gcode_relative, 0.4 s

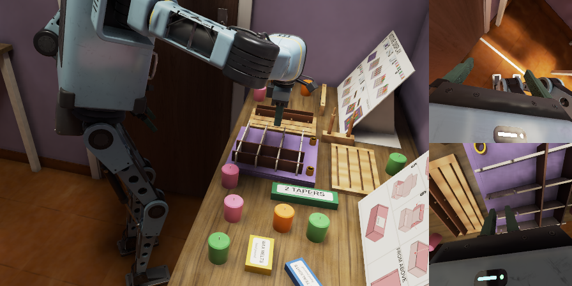R 418 -336 892, 0 0 -100, -60 -80 0, 20. L 138 196 637, 52 -16 -84, -18 -98 7, 110. Base. Camera -141 -1168 1447, 32 77 -55, 93 -37 3

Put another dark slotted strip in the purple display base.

T1 G91 G1 X59.0 Y70.1 Z-1.2
